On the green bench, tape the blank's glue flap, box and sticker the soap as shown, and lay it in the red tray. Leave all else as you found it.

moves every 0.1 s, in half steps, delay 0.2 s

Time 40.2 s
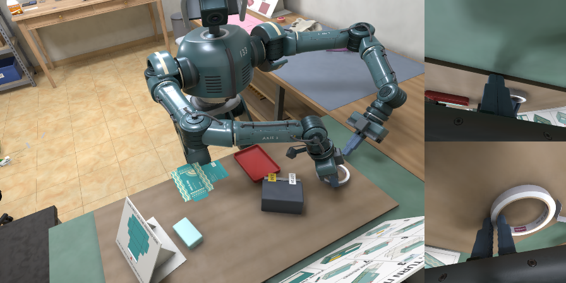C542 R575670381542591492518500598009e478620393 L591671411443576469548500412000e624612500

L514502508
L514494508
L514486510
L514474508
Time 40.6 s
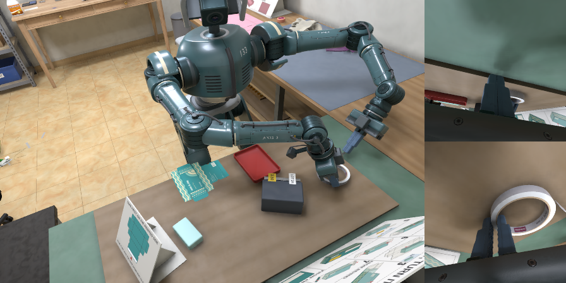C542 R576670381542590492519499598009e478620393 L593670413444576467550500413000e625613504

L516462507
L514464506
L512478504
hold
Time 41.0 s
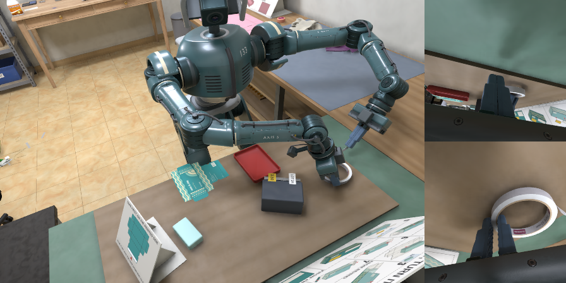C542 R576670381542590493520499598009e478620394 L595665414444576468550500413000e625612506

hold
hold
R494500502500516500500 L500496500
R488500504500534500500 L500488500
